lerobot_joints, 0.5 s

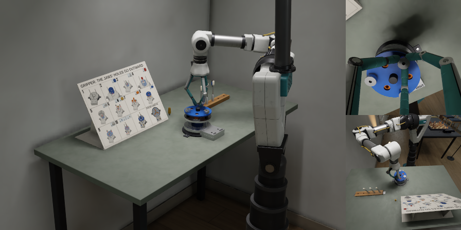R joints 25 85 -18 108 -94 95 11, 411 -439 112, 0 0 -100, -99 -15 0, 16, tips 0 -13 198, 14 4 198, -12 10 198. Torso joints 305. Base. Camera -204 1749 1043, 29 -87 -40, -95 -32 1
{"j1.pos": 25.2, "j2.pos": 84.8, "j3.pos": -18.0, "j4.pos": 108.2, "j5.pos": -94.2, "j6.pos": 94.6, "j7.pos": 11.3, "grip.pos": 9, "thumb_x.pos": 0.0, "thumb_y.pos": -13.4, "thumb_z.pos": 197.6, "index_x.pos": 13.7, "index_y.pos": 3.7, "index_z.pos": 198.5, "middle_x.pos": -12.0, "middle_y.pos": 10.4, "middle_z.pos": 198.4, "t1.pos": 304.7, "forward.pos": 0.0, "left.pos": 0.0, "turn_left.pos": 0.0}

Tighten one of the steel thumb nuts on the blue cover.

{"j1.pos": 25.1, "j2.pos": 85.0, "j3.pos": -17.9, "j4.pos": 108.2, "j5.pos": -93.7, "j6.pos": 94.6, "j7.pos": 14.3, "grip.pos": 31, "thumb_x.pos": 1.0, "thumb_y.pos": 20.6, "thumb_z.pos": 182.6, "index_x.pos": -39.4, "index_y.pos": -4.0, "index_z.pos": 171.5, "middle_x.pos": 27.0, "middle_y.pos": -29.7, "middle_z.pos": 169.5, "t1.pos": 304.8, "forward.pos": 0.0, "left.pos": 0.2, "turn_left.pos": 0.0}
